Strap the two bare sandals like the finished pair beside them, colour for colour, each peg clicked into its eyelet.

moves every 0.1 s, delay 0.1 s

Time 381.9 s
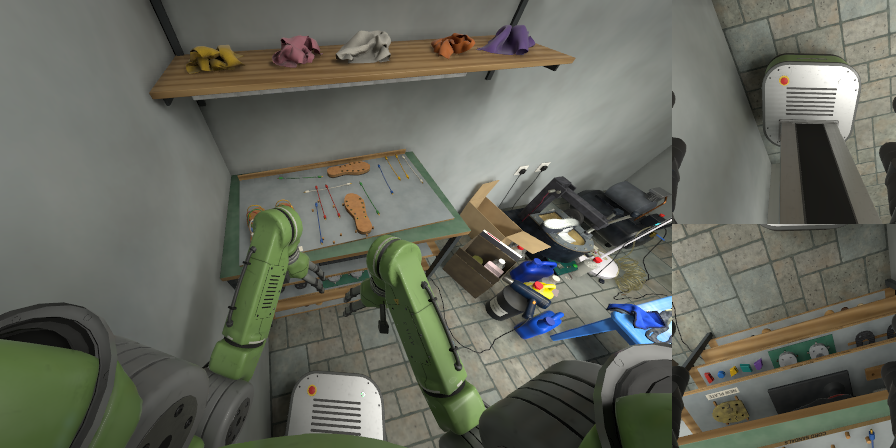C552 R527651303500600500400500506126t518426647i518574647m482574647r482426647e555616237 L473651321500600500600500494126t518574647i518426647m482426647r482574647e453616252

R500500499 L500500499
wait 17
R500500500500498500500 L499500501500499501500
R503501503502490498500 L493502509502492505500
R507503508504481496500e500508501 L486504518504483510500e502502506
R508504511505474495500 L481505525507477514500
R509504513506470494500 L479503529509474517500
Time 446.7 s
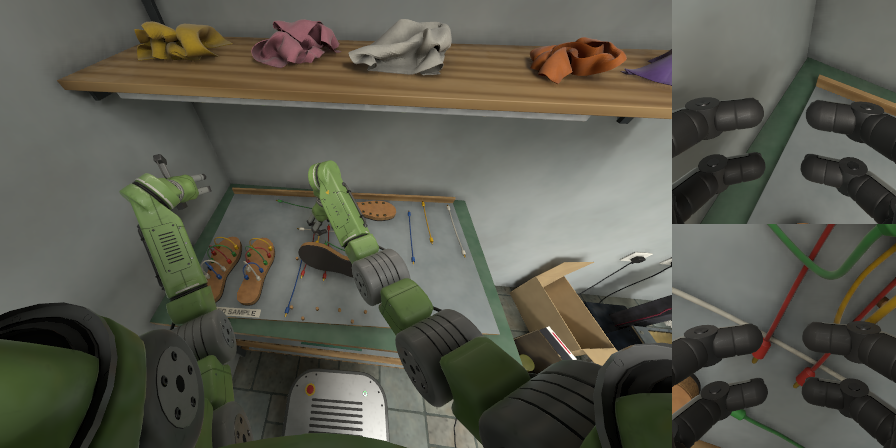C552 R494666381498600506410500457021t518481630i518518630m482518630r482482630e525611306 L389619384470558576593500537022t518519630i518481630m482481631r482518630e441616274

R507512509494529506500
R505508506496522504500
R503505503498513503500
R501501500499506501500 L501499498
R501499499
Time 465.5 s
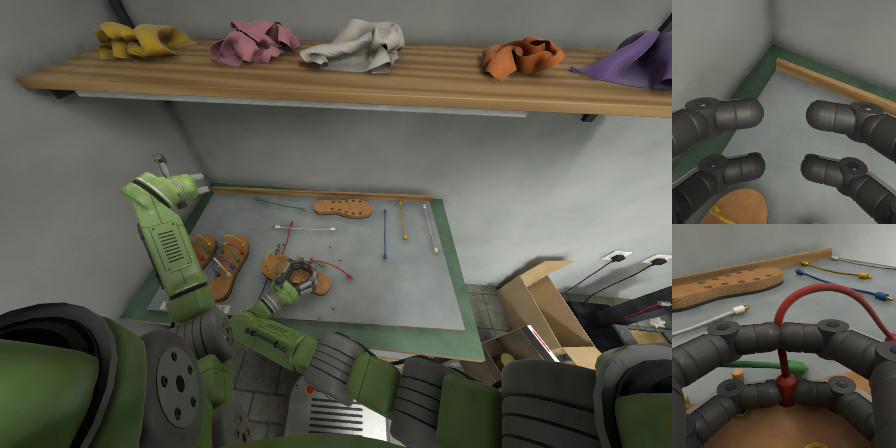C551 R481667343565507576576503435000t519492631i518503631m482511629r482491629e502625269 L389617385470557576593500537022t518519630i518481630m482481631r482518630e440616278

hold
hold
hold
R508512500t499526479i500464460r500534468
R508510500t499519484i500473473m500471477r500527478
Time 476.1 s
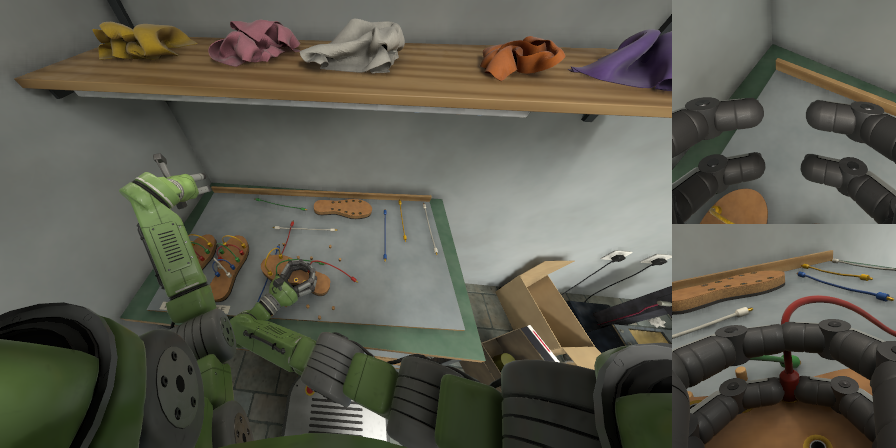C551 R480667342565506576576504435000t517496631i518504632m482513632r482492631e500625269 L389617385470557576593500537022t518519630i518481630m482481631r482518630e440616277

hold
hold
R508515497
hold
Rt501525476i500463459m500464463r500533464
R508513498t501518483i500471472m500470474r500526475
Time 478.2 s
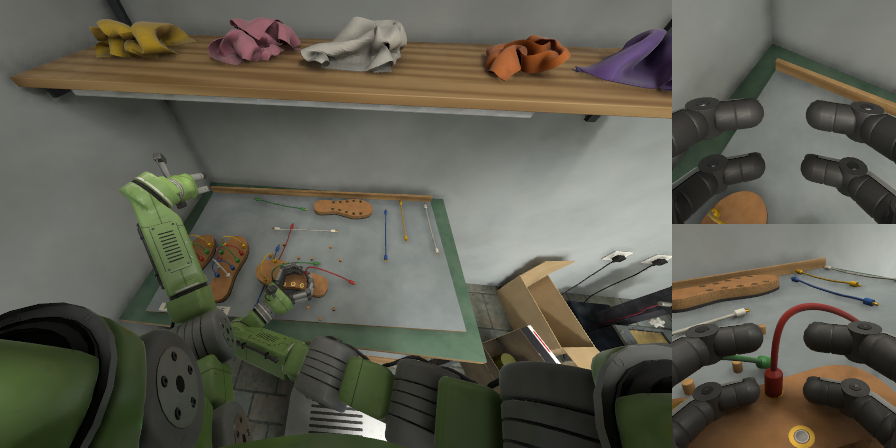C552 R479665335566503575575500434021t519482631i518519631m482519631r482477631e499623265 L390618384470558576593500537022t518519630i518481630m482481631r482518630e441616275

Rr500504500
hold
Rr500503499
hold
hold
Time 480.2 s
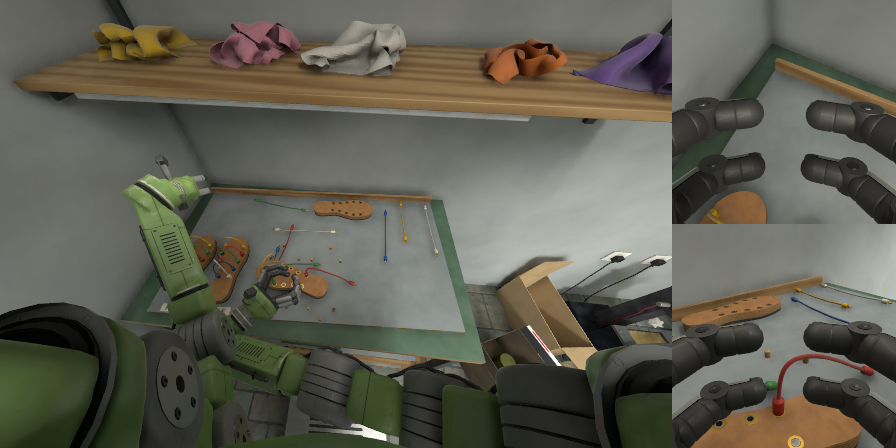C552 R471649327566504575575500434021t519482631i518519631m482519631r482481631e500621260 L390619384470558576593500537022t518519630i518481630m482481631r482518630e441616275

hold
R503498496501497500500
R505497492501493499500
R511495486502488499500
R518492481501485499500 L502498499500499499500t500503500i500497500m500497500r500504500
R527490477499484500500 L505496499502496495500t500509500i500491500m500491500r500509500
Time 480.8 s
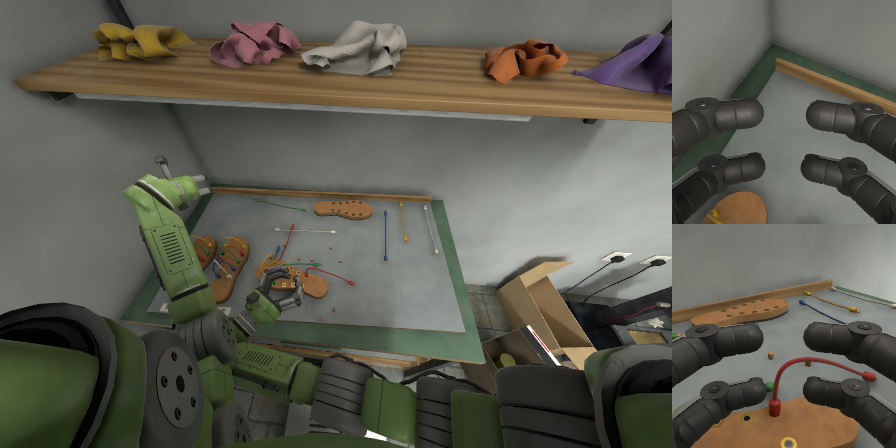C552 R473648324559502581581500441021t519482631i518519631m482519631r482481631e508625256 L390620384470558576593500537022t518519630i518481630m482481631r482518630e442616275

R533489476497484502500 L509493500505492490500t500513502i500486502m500486502r500514502
R537490477494486503500 L514489501508486481500t500514507i500483509m500482509r500517509
R539491479490488504500 L518486500511481474500t500516514i500485514m500484514r500515514
R543492481485490505500 L522485496513478469500t500516513i500482513m500481513r500519513
R546493483481492506500 L525489491513478467500t500517508i500481508m500482507r500519508
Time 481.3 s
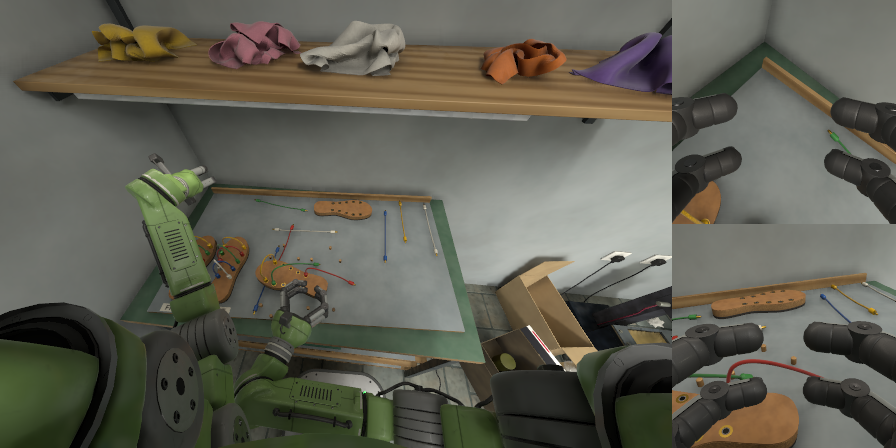C552 R488644314535513593594500465021t519482631i518519631m482519631r482481631e543632246 L394615385470557577581473552057t518536638i518463639m482463639r482537639e442616276

R545494484479493506500 L527490486513478467500t500518503i500482503m500483503r500518503e508509491
R541495485481493505500 L529492483512478467500i500488501r500512501e509511490
R532496488485495504500 L531496479510477466500e509510488
R523497491490497503500 L532498477508477465500
R512498495494499502500 L533501474505476465500m500499500
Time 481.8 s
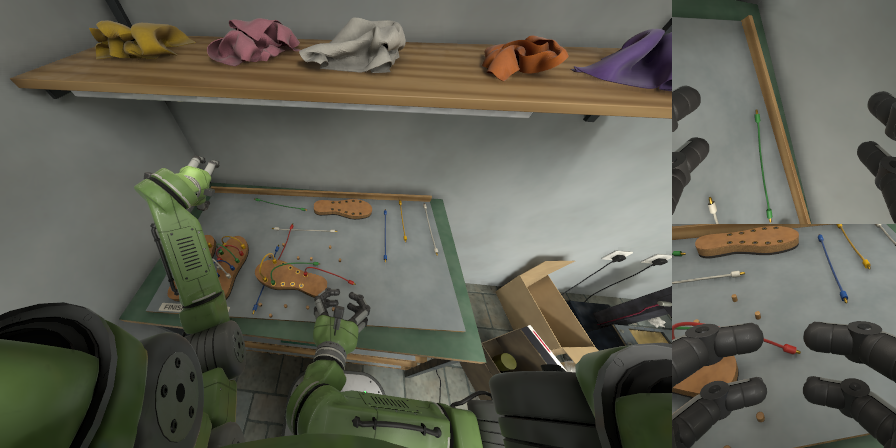C552 R508640306518545587598500479021t519482631i518519631m482519631r482481631e572625243 L408610378473557578526427563103t518559646i518441647m482441647r482559647e446619270

L534503472502475465500
R500500499 L536505471499473466500
L537508470497472466500
L539510468495470466500
L542513467494468467500
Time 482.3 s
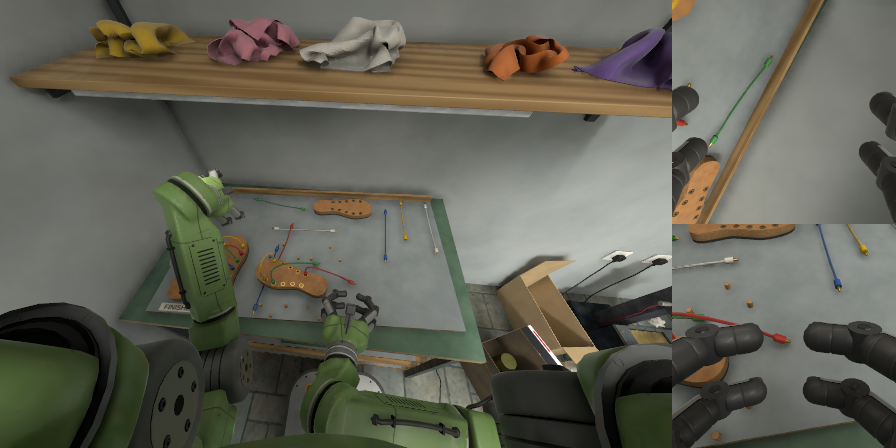C552 R511640305517550585598501480021t519482631i518519631m482519631r482481631e575623242 L426612364477569568451431554103t518560646i518440647m482440647r482560647e451619264

L543515467494466469500
L542517469494466471500
L540519471493465473500
L539521472492464475500
L538524475491464478500
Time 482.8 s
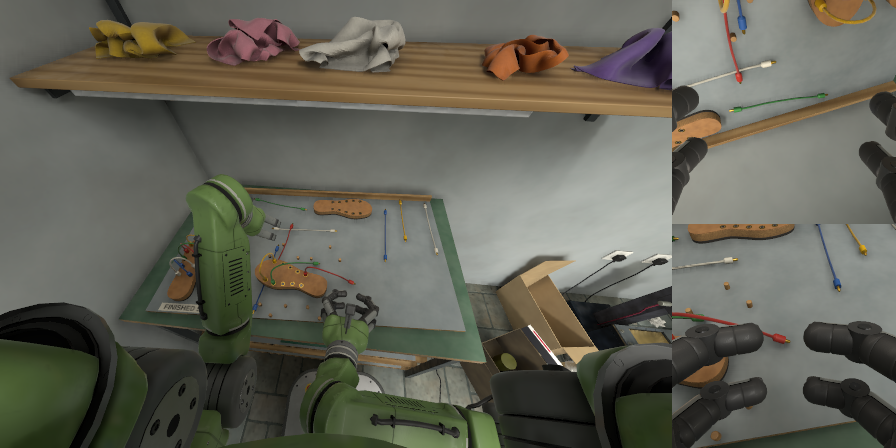C552 R511640305517550585598501480021t519482631i518519631m482519631r482481631e575623242 L447620347484585549404475511104t518560646i518440647m482440647r482560647e454618259

L537527477491463480500
L536530480491462483500
L535532482490461484500
L533535486490461486500
L530538488490461488500
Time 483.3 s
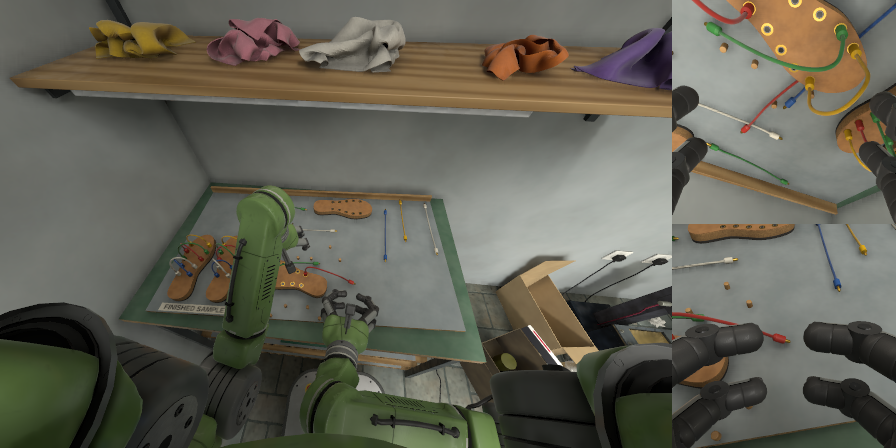C552 R511640305517550585598501480021t519482631i518519631m482519631r482481631e575623242 L466635335489596526415504448104t518560646i518440647m482440647r482560647e455618258

L527540491490461491500
L524539494491463493500
L518531496493472495500
L511521498495481497500
L505510498498490498500
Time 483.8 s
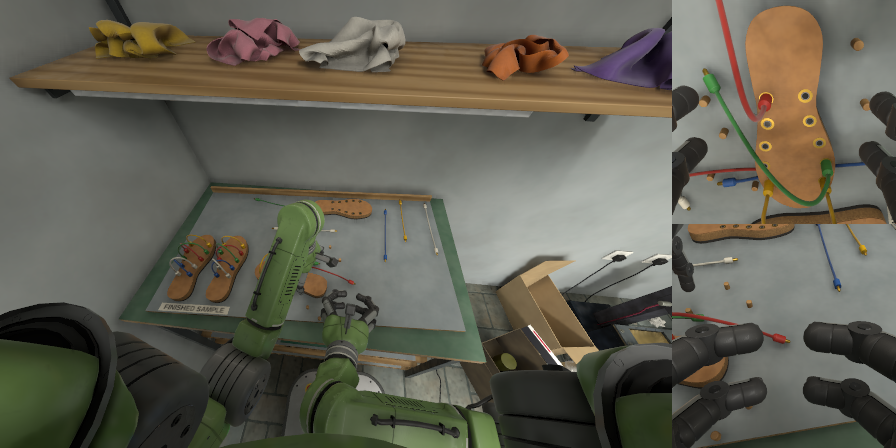C552 R511640305517550585598501480021t519482631i518519631m482519631r482481631e575623242 L480654331493600504464501407104t518560646i518440647m482440647r482560647e457621262

hold
L500499499
hold
hold
hold
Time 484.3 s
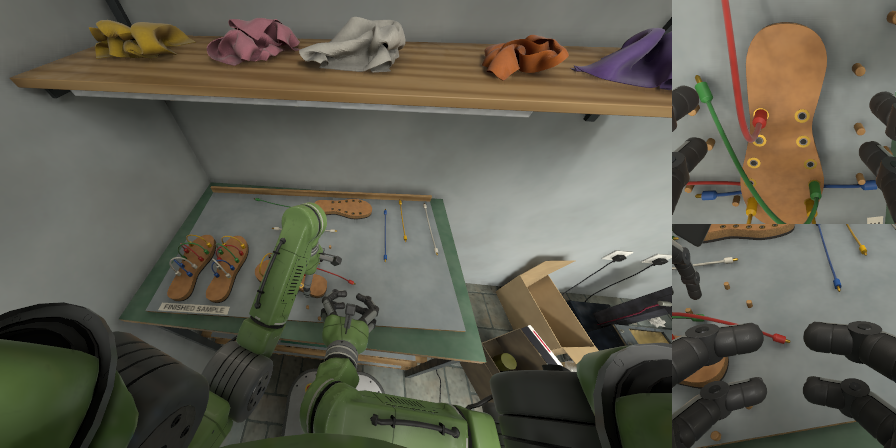C552 R511640305517550585598501480021t519482631i518519631m482519631r482481631e575623242 L481657330494600502473500404104t518560646i518440647m482440647r482560647e458622263

R499500500 L499500500
hold
L499500500
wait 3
L501504498
L503510496e499504496
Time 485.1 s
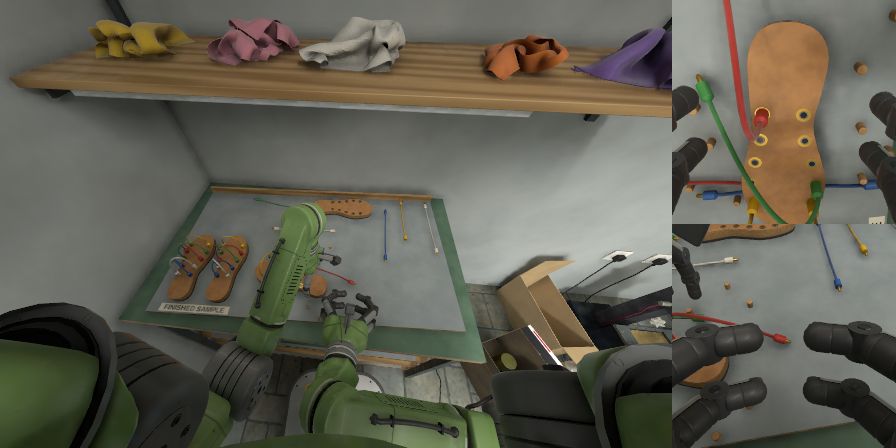C552 R511640305517550585598501480021t519482631i518519631m482519631r482481631e575623242 L481657331494600502473500404104t518560646i518440647m482440647r482560647e458622263

L505518493
Re500499500 L506524492e498512493
L504526494
L502525497
L501518499
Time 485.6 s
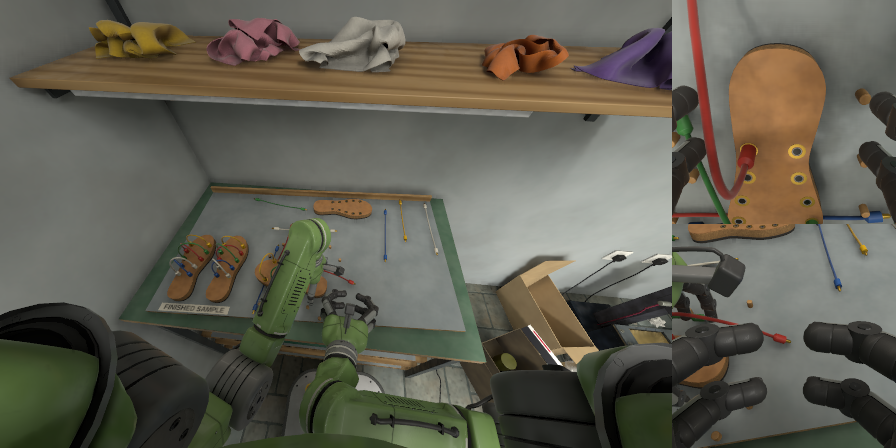C552 R511640305517550585598501480021t519482631i518519631m482519631r482481631e575623242 L483668328494600502472500404104t518560646i518440647m482440647r482560647e457627260

L500511499
L497505500
L492502502
L487501504e498496500
Re498509500 L482501506e498495499
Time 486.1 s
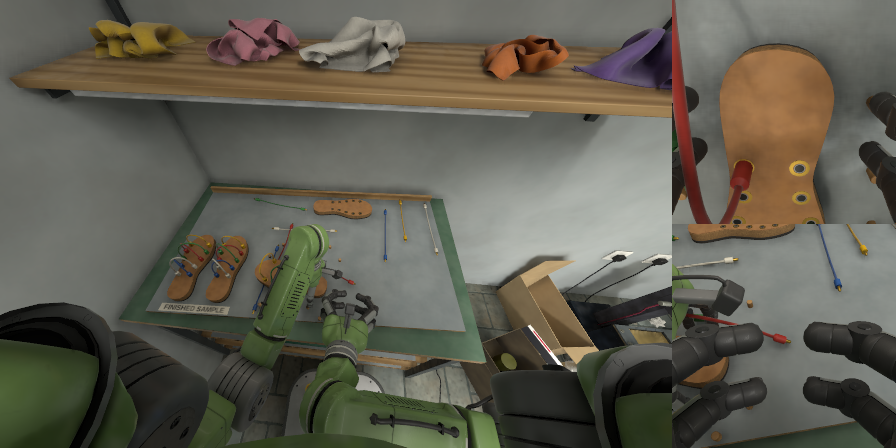C552 R511640305517550585598501480021t519482631i518519631m482519631r482481631e575623242 L481672329494600502473500404104t518560646i518440647m482440647r482560647e456631259

Re498509500 L479501507500500500500e498498501
L478502507
L479500508
L480501507
L480501506
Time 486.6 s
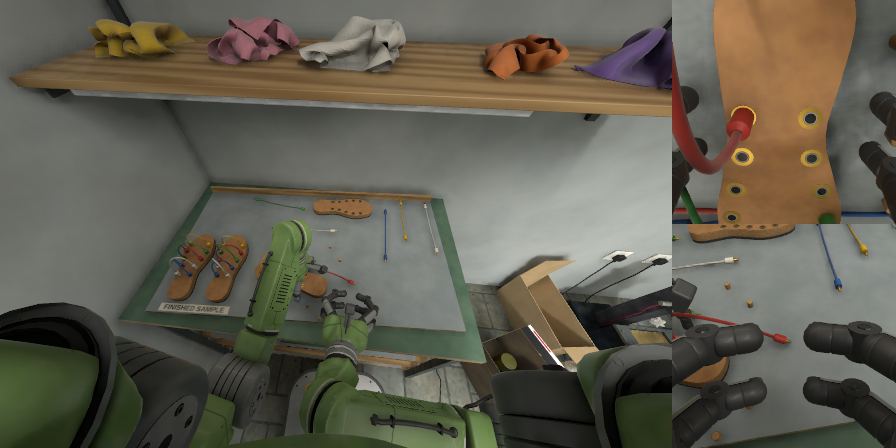C552 R511640305517550585598501480021t519482631i518519631m482519631r482481631e575625242 L471673333495600502472500404104t518560646i518440647m482440647r482560647e455630260

L481501506
L485500505
L490500503
L495500501
hold
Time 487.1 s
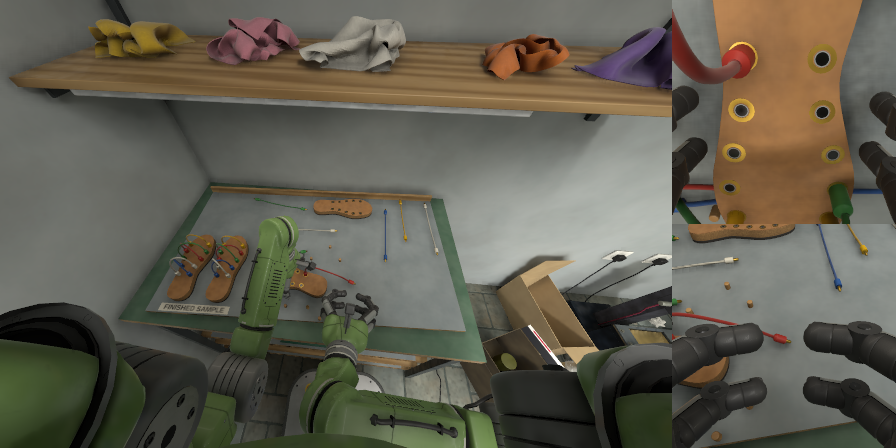C552 R511640305517550585598501480021t519482631i518519631m482519631r482481631e575625242 L463673335494600502472500404104t518560646i518440647m482440647r482560647e455630261

hold
hold
hold
Lt501494500i500505500m500505500r500495500
Lt501488500i500511500m500511500r500489500
Lt500488500i500512500m500511500r500488500
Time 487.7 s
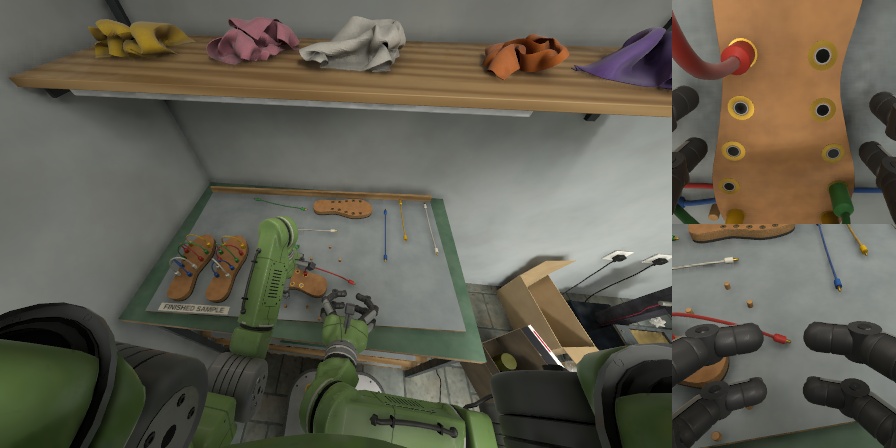C552 R511640305517550585598501480021t519482631i518519631m482519631r482481631e575625242 L463674335494600502472500404102t518559646i518441647m482441647r482559647e455630261

Lt500492500i500512500m500511500r500488500
Lt500496500i500512494m500512494r500488494
Lt500497500i500512490m500499500r500501500
Lt500495498i500511486
L500498500t500493494i500499503
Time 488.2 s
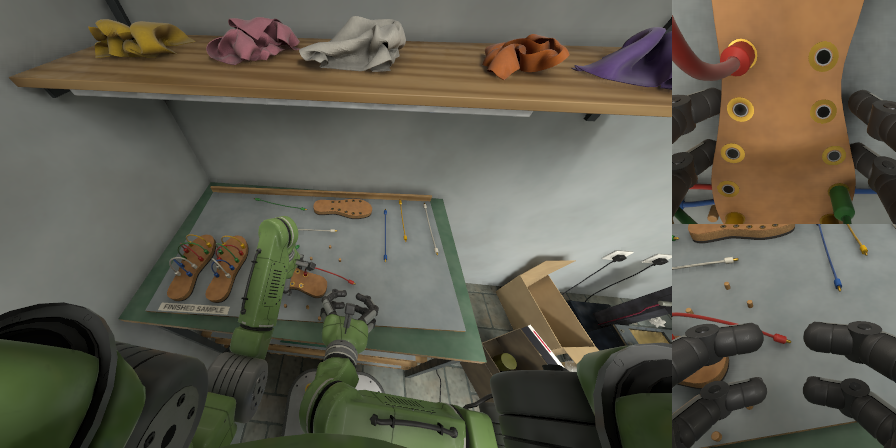C552 R511640305517550585598501480021t519482631i518519631m482519631r482481631e575625242 L463674335494600501473500404071t519546646i518459642m482451644r482550644e455630261

R500500499 Lt500492491
Lt500491498i500509498m500512500r500488501
Lt500485501i500527487m500529497r500472498
Lt500477500i500538479m500544491r500457492
Lt500472494i500537480m500546489r500453489
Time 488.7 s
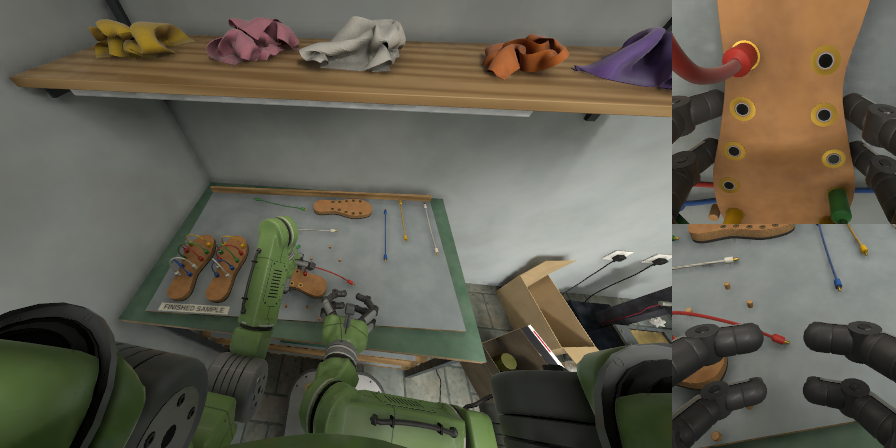C552 R511640305517550585598501480021t519482631i518519631m482519631r482481631e575625242 L463674335494600502473500404063t519540642i518461640m482453646r482550647e455630261

hold
Lt500471491i500535481
hold
Lt500472492
hold
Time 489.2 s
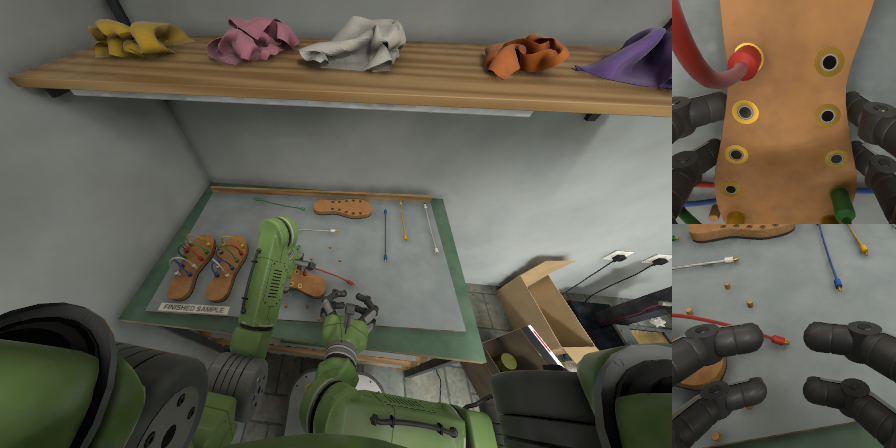C552 R511640305517550585598501480021t519482631i518519631m482519631r482481631e575625242 L463674335494600502473500404061t519539643i518463638m482454646r482549647e455630261

hold
L500498499
hold
hold
hold
hold
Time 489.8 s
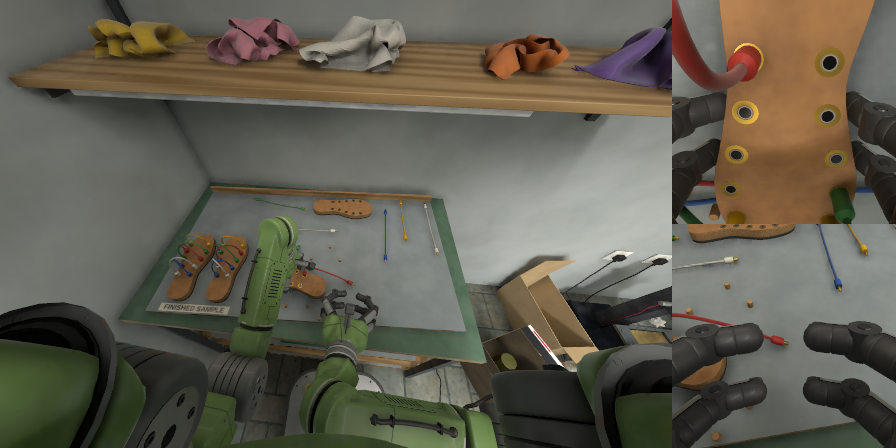C552 R511640305517550585598501480021t519482631i518519631m482519631r482481631e575625242 L463673335494600502473500404061t519539643i518463638m482454646r482549647e455630261

L500496499
L500494499500500499500
L501491499500502498500
L503489499500505498500
L507489500499510498500
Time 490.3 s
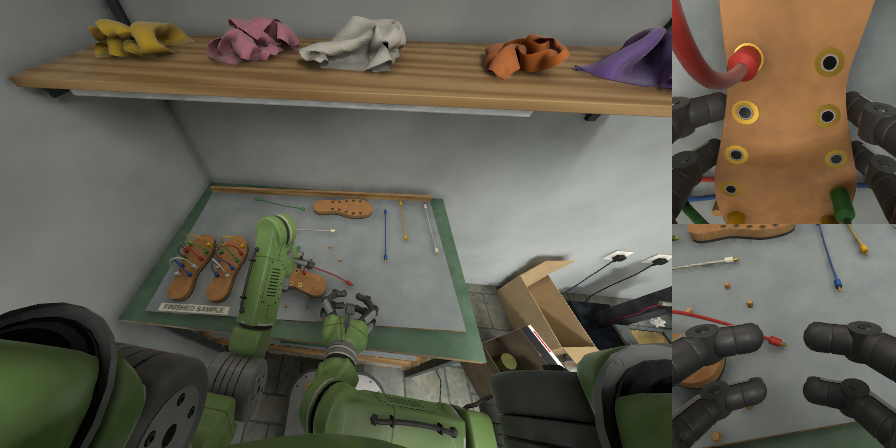C552 R511640305517550585598501480021t519482631i518519631m482519631r482481631e575625242 L464671335496600502471500404061t519539643i518463638m482454646r482549647e455629261

L511493500499515499500
L515496500500519499500
L517498500500522499500
L518499500500523499500
L517499501500523500500
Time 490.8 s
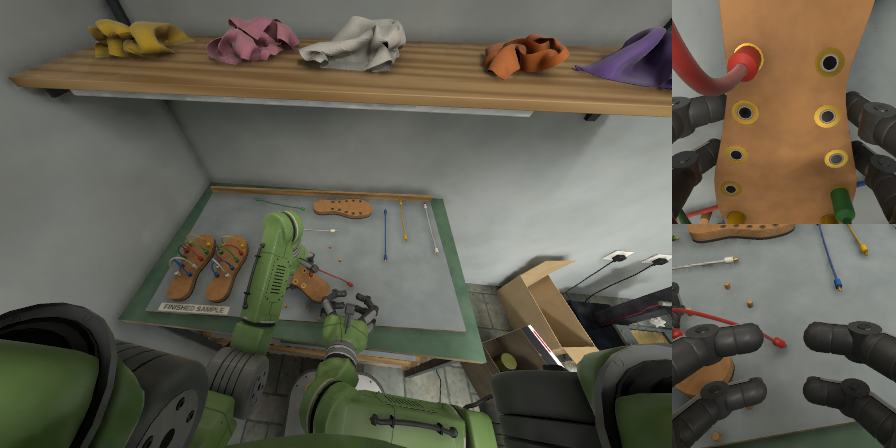C552 R511640305517550585598501480021t519482631i518519631m482519631r482481631e575625242 L470669336499600501443500418061t519539643i518463638m482454646r482549647e455627262

L517499500500523500500
L517499500500523500500
L517498500500523500500
L518498500500522500500
L517498500501522499500e503494503
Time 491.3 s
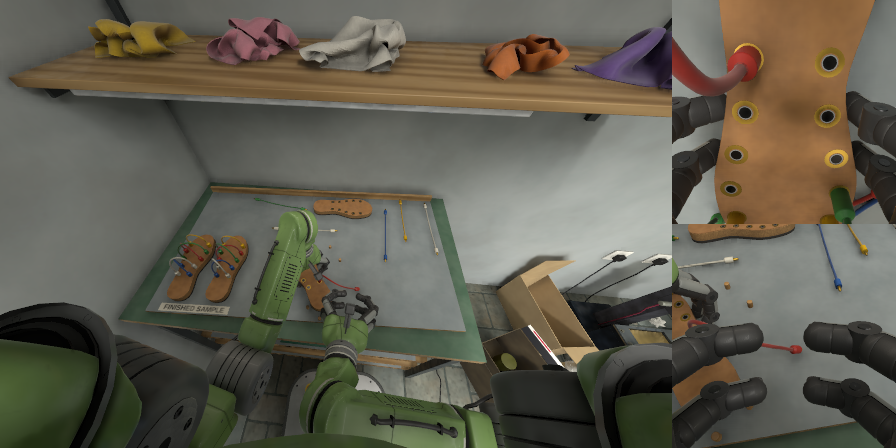C552 R511640305517550585598501480021t519482631i518519631m482519631r482481631e575625242 L479669336499600501414500448061t519539643i518463638m482454646r482549647e457626264

L517499500501523499500
L516499500500522500500
L516500499500521500500
L515499500501520500500
L514500500501519499500
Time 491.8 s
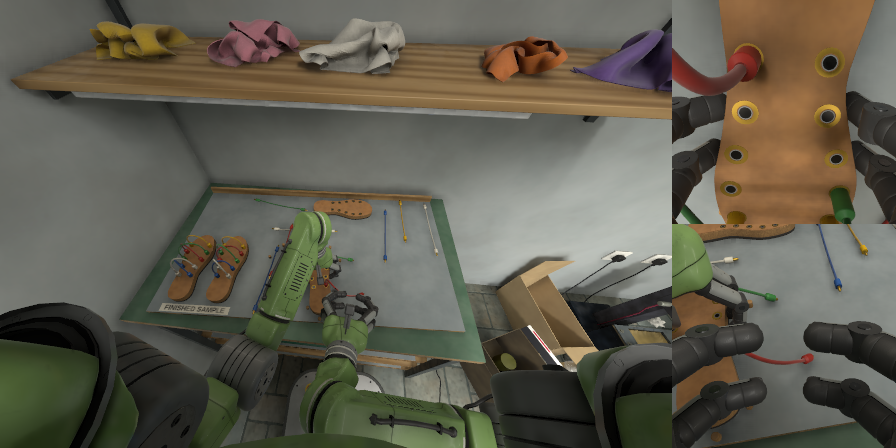C552 R511641305517550585598501480021t519482631i518519631m482519631r482481631e575625242 L488670337500600502401500485061t519539643i518463638m482454646r482549647e459624266

L511500499500514499500
L506499499500509500500
L503498499
hold
L500499499
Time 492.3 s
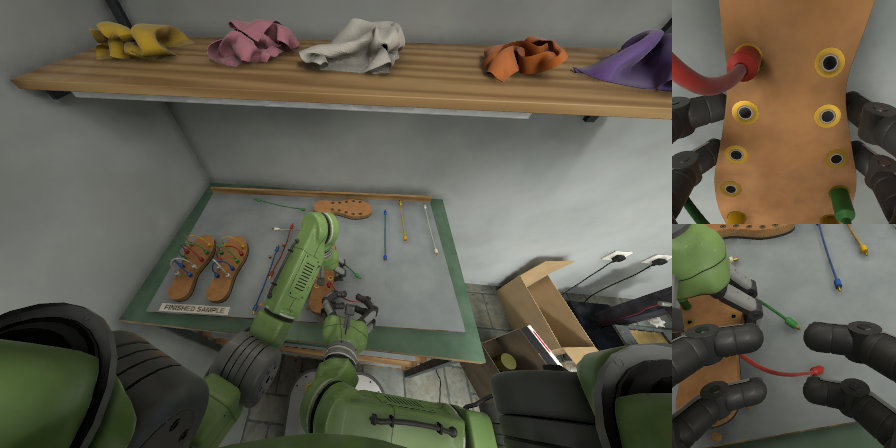C552 R511641305517550585598501480021t519482631i518519631m482519631r482481631e575625242 L492671337500600502400500504061t519539643i518463638m482454646r482549647e460624267

hold
hold
hold
hold
hold
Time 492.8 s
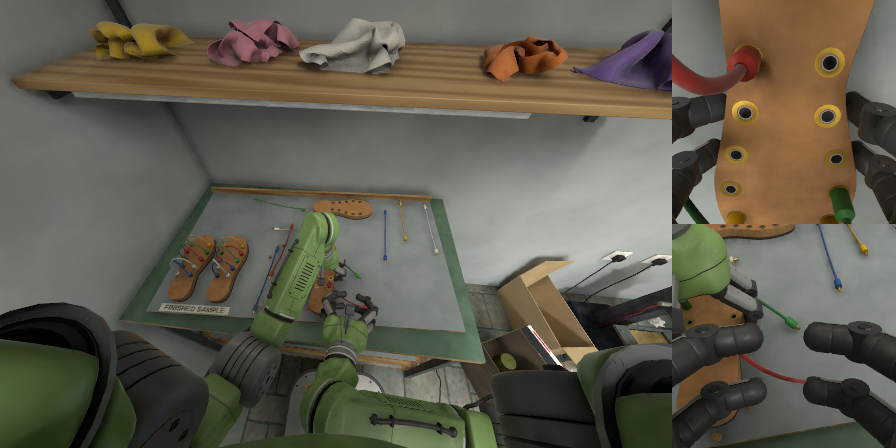C552 R511641305517550585598501480021t519482631i518519631m482519631r482481631e575625242 L492671337501600502400501504061t519539643i518463638m482454646r482549647e460624267

hold
hold
hold
hold
hold
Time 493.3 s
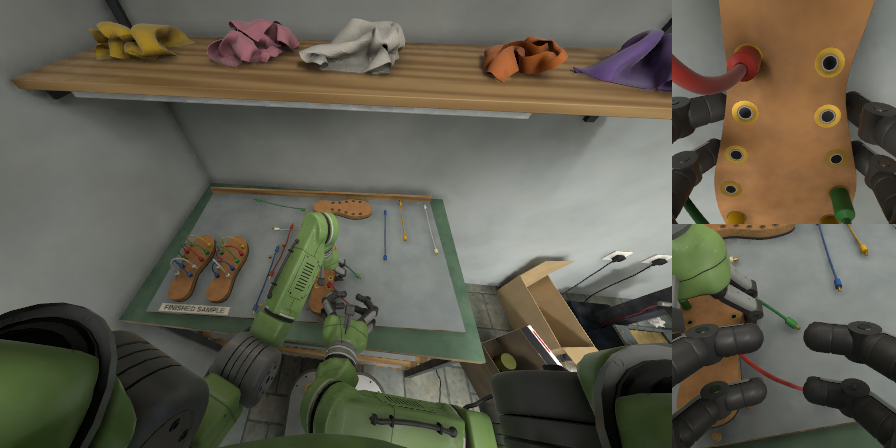C552 R511641305517550585598501480021t519482631i518519631m482519631r482481631e575625242 L492671337501600502400501503061t519539643i518463638m482454646r482549647e460624267

hold
hold
hold
hold
L500499499500501500500
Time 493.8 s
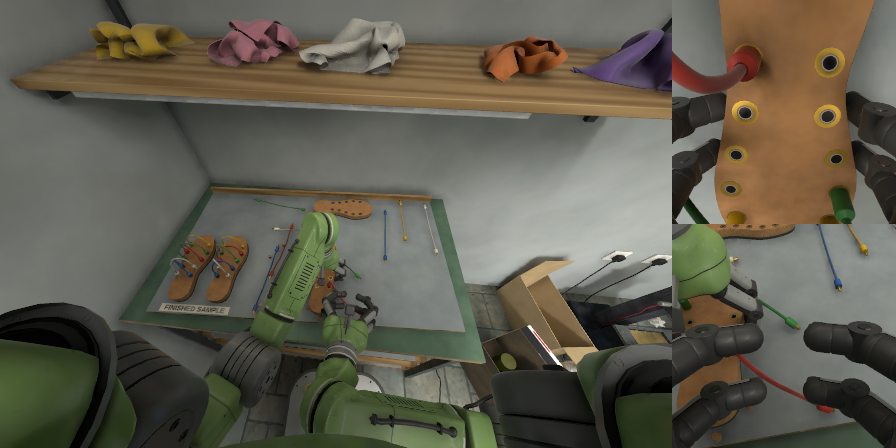C552 R511641305517550585598501480021t519482631i518519631m482519631r482481631e575625242 L492671337501600502400501503061t519539643i518463638m482454646r482549647e460624267

L500500498
L500502498
L500504497
L500505498
L500506498
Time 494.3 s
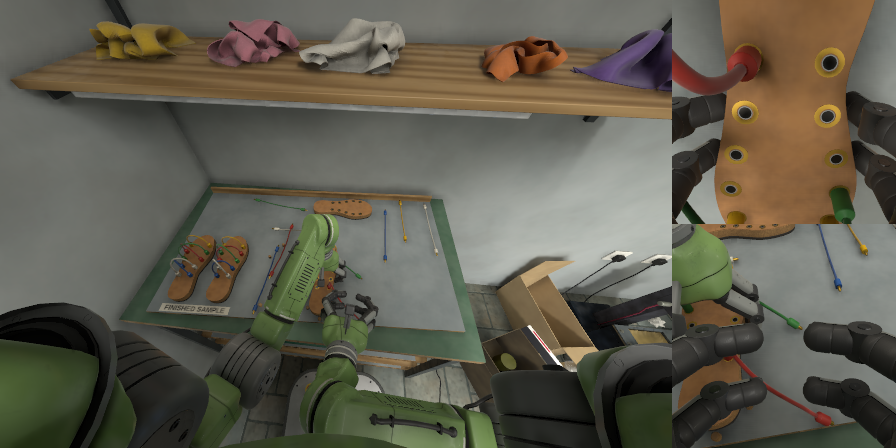C552 R511641305517550585598501480021t519482631i518519631m482519631r482481631e575625242 L492673336501600502400500504061t519539643i518463638m482454646r482549647e460625267

L500507499
L500507499
L500506499
L499504498
L499503498
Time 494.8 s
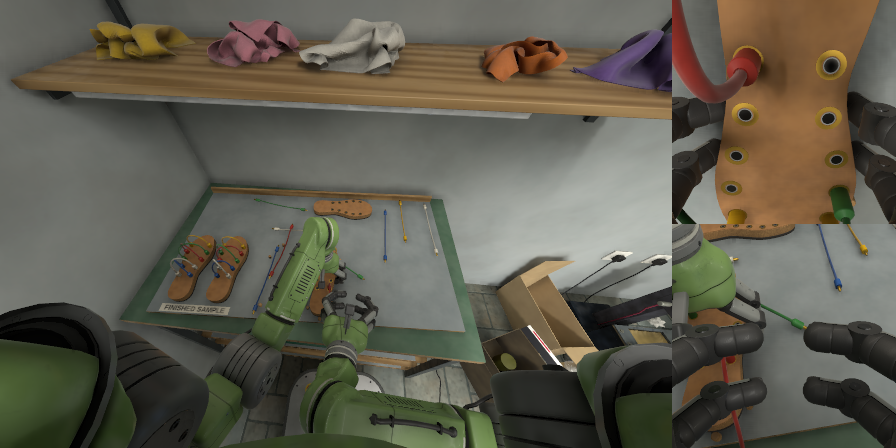C552 R511641305517550585598501480021t519482631i518519631m482519631r482481631e575625242 L492676337501600501400500504061t519539643i518463637m482454646r482549647e460626267

hold
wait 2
L499501498
L500499498
L500499498501499500500
L501500499
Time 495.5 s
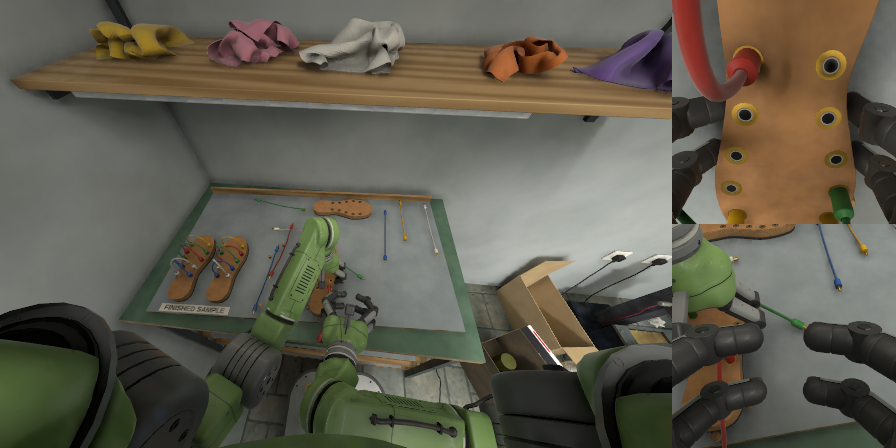C552 R511641305517550585598501480021t519482631i518519631m482519631r482481631e575625242 L492675336500600501400500504061t519539643i518463637m482454646r482549647e460626267

L501502499501499500500
L500503498
L500504498
hold
hold
L500499499
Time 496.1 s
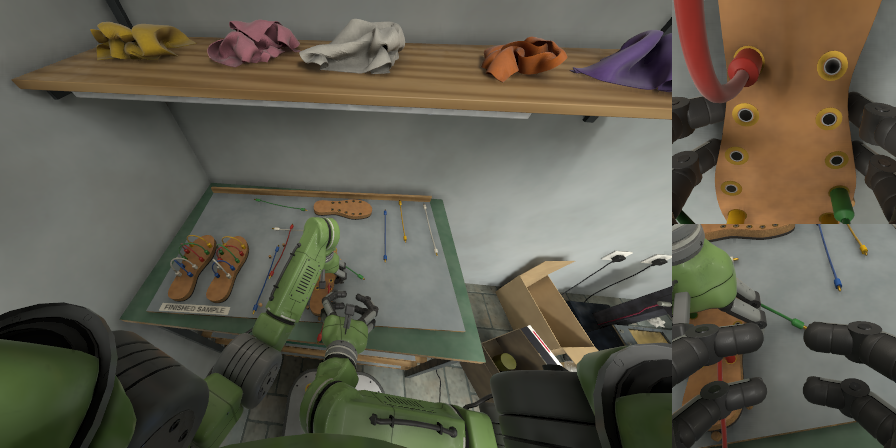C552 R511641305517550585598501480021t519482631i518519631m482519631r482481631e575625242 L493676337500600502400500504061t519540643i518463636m482454646r482549647e460626267

L500495499
L500492499
L500489499
L500491499
L500496499
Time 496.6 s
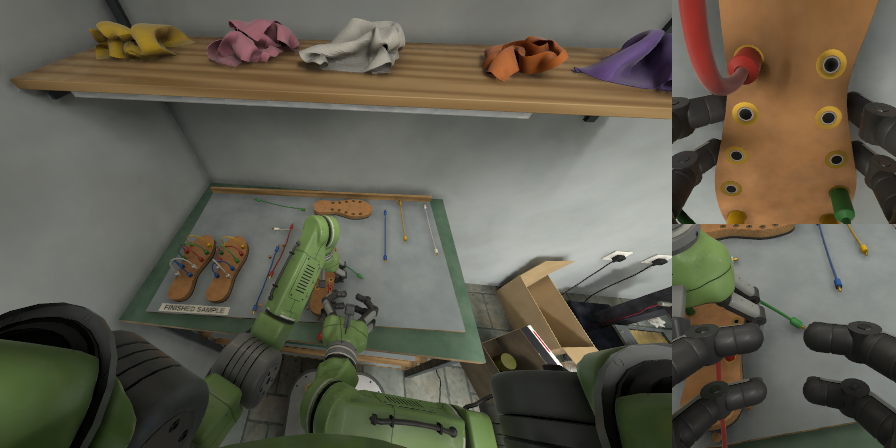C552 R511641305517550585598501480021t519482631i518519631m482519631r482481631e575625242 L493673336500600502400500503061t519540643i518463637m482454646r482549647e460625267

L500503499
L500507499
L500509499
L500508499
L500506499
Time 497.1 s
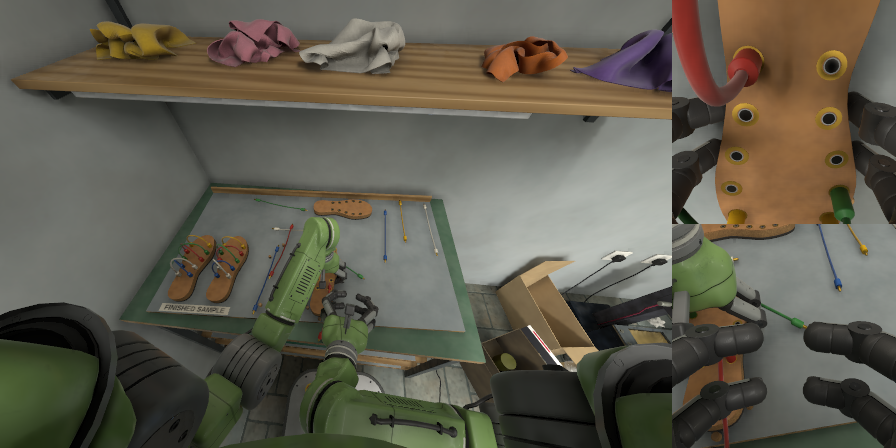C552 R511641305517550585598501480021t519482631i518519631m482519631r482481631e575625242 L493675336501600502400500503061t519540643i518463636m482454646r482549647e460626267

hold
hold
hold
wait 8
L500500499
L500497499
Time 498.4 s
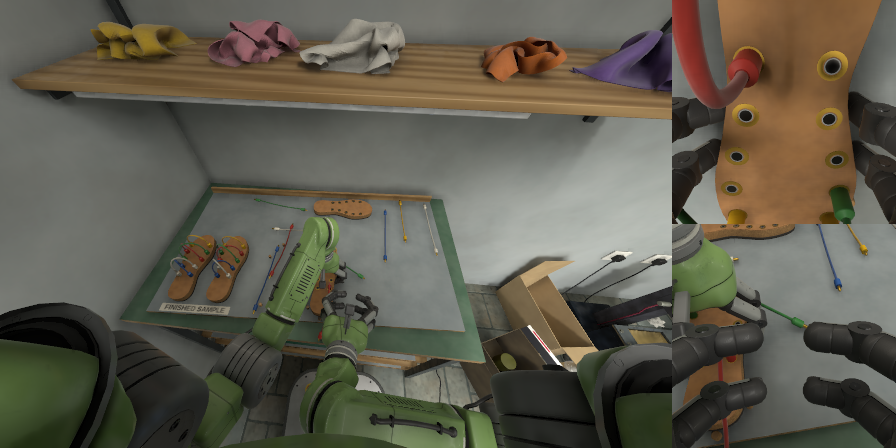C552 R511641305517550585598501480021t519482631i518519631m482519631r482481631e575625242 L493675337501600502400501503061t519540643i518463636m482454646r482549647e461627267

L500496500
hold
L500497501
L500498501
L500501501
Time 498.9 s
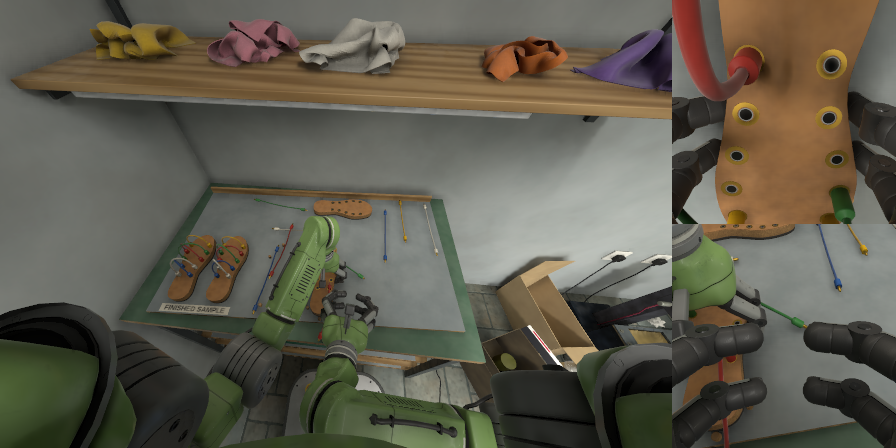C552 R511641305517550585598501480021t519482631i518519631m482519631r482481631e575625242 L493675337500600501400500503061t519540643i518463636m482454646r482549647e461626267

L500503500
L500505500
L500506499
hold
hold
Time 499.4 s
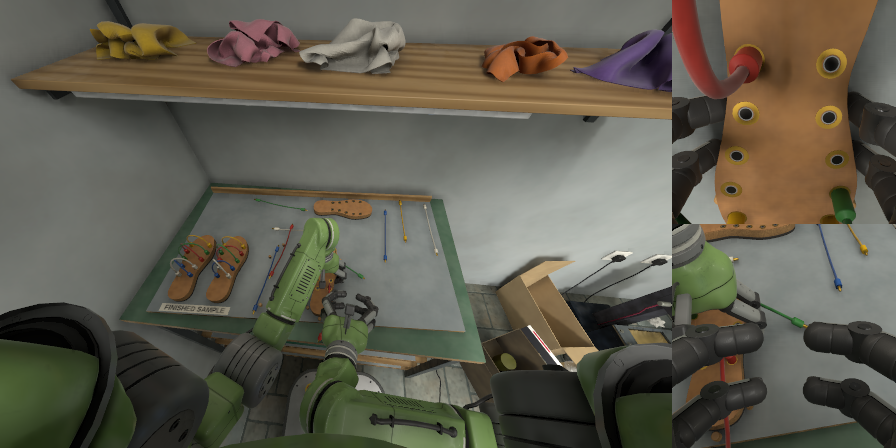C552 R511641305517550585598501480021t519482631i518519631m482519631r482481631e575625242 L493677337500600502400500503061t519540643i518463636m482455645r482549647e461627267

hold
hold
hold
hold
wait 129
R496504499504497499500
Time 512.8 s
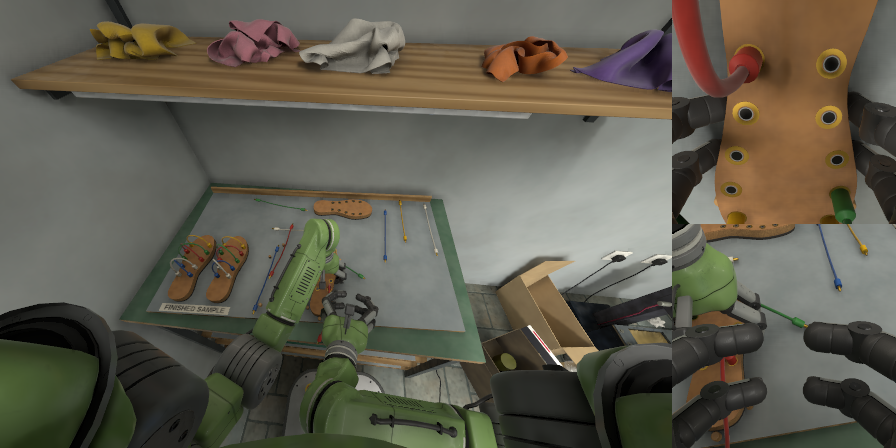C552 R511641305517550585598501480021t519482631i518519631m482519631r482481631e575625242 L492677337500600502400500503061t519540643i518463636m482455645r482549647e460627267

R491510498510494499500
R484519497517490498500
R478525497523488498500
R473527497524488498500
R471525496521490498500
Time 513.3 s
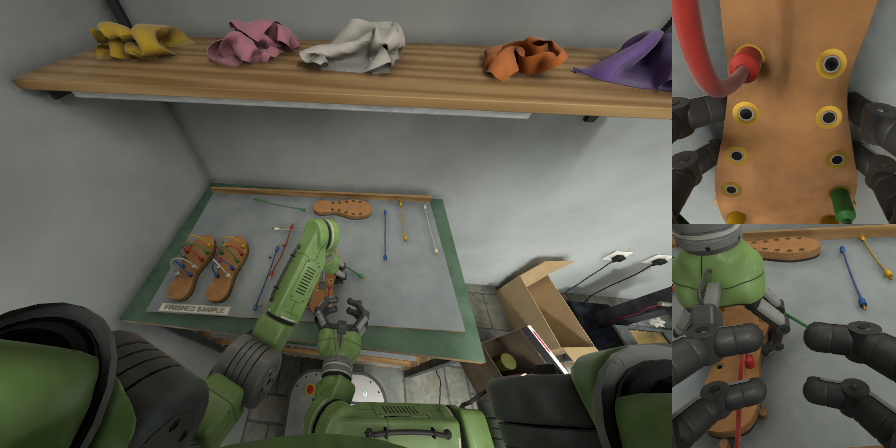C552 R504647305507530595600501492021t519482631i518519631m482519631r482481631e577629245 L492677337500600502400500503061t519540643i518463636m482455645r482549647e460627267

R470521494516493499500
R470518494513497500500
R469517494511499500500
R469517495510499500500
R470516499508501500500
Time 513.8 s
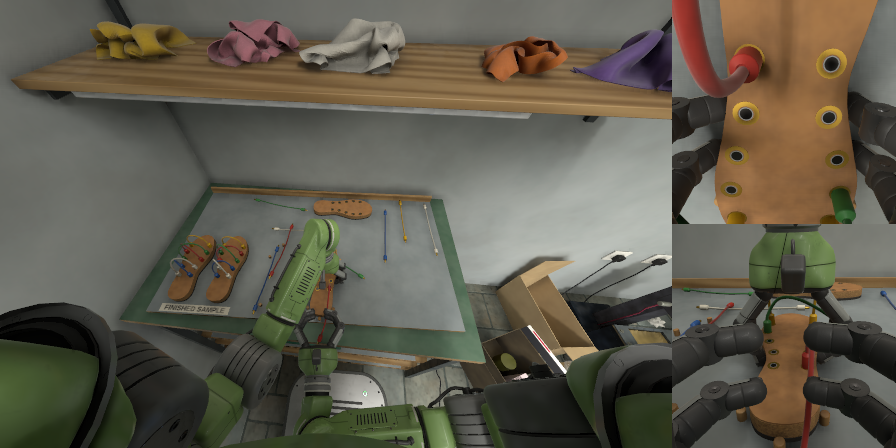C552 R489657303498500600600500502021t519482631i518519631m482519631r482481631e564638246 L492677337500600502400500503061t519540643i518463636m482455645r482549647e460627267

R473515505505503500500
R477514512502505500500
R481513517499506500500
R488509521496506500500
R494505523494504500500
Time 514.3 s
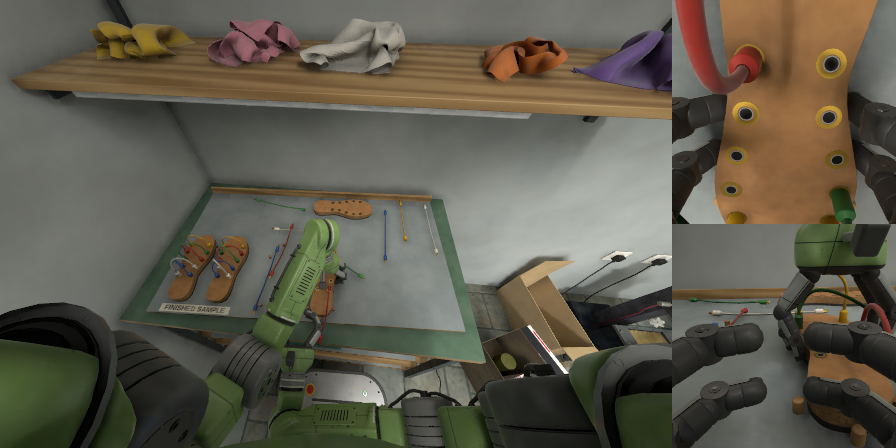C552 R476665307505492600600500495021t519482631i518519631m482519631r482481631e544641245 L493677337500600502400500503061t519540643i518463636m482454645r482549647e461627267

R501501525492501501500
R506498525492500501500
R512497521494500501500
R515499516
R518500511499501500500
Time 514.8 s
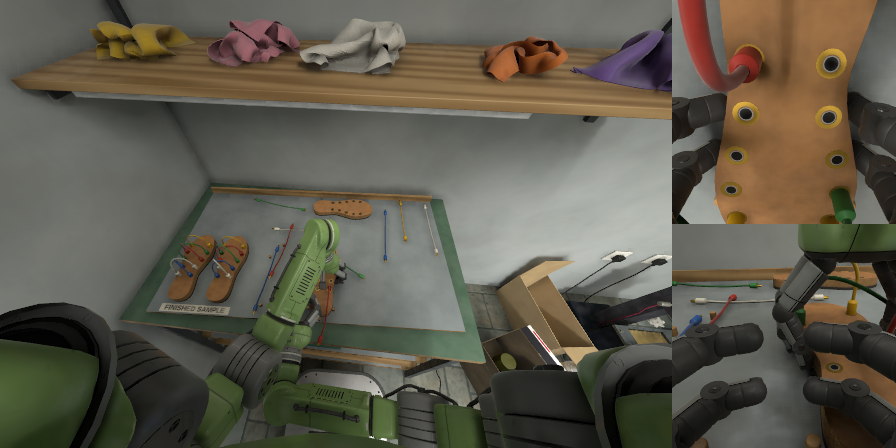C552 R477666320509503600600500491021t519482631i518519631m482519631r482481631e543641246 L493677337500600502400500503061t519540643i518463636m482454645r482549647e461627267

R519501507501502500500
R519500503501502500500
R518500500501502500500
R518500498500503500500
R519501498500503500500
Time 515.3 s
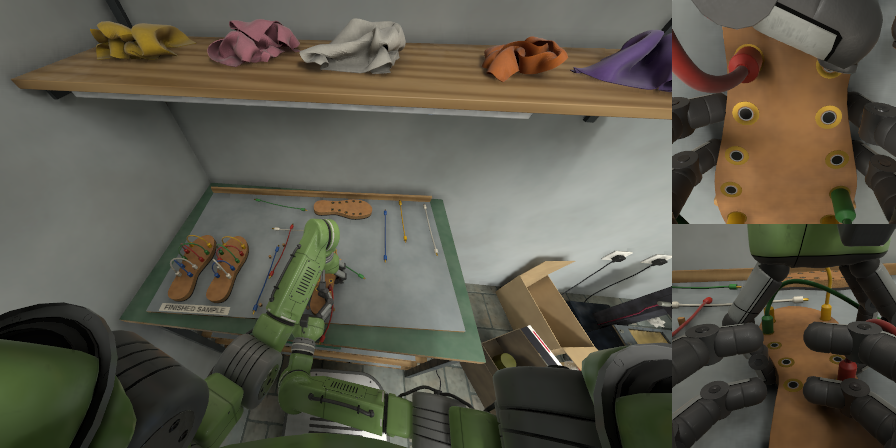C552 R486666323512503599599500488021t519482631i518519631m482519631r482481631e550641245 L493677337500600502400500503061t519540643i518463636m482454645r482549647e461627267

R519500498
R518500498501502500500
R514500498501502500500
R509500498500502500500
hold
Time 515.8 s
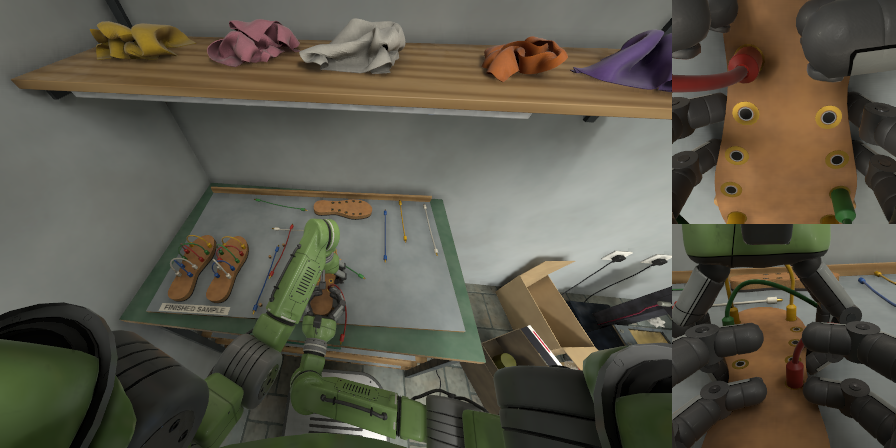C552 R495667323515503599599500485020t519482631i518518630m482519631r482481631e556640244 L492677337500600502400500503061t519540643i518463636m482454645r482549647e460627267

R501499499
hold
hold
R500500501i500501501
R501500503
